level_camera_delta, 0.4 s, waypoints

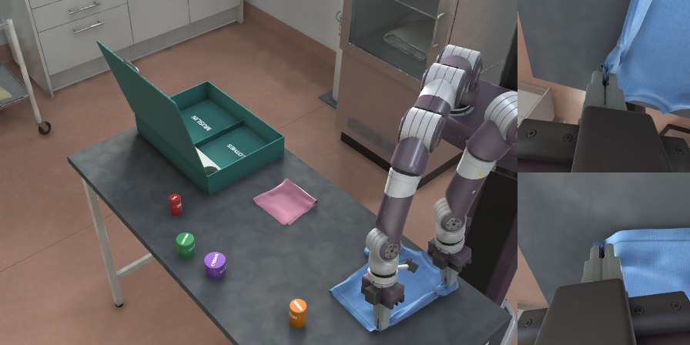R 301 1272 879, 7 95 -29, -62 27 74, 4. L 485 1240 988, 18 98 -6, -62 16 77, 6. Base. Camera 1317, 0 66 75, 100 0 0

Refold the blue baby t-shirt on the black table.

R492498509486498488502 L476499529491501492501 B500500500
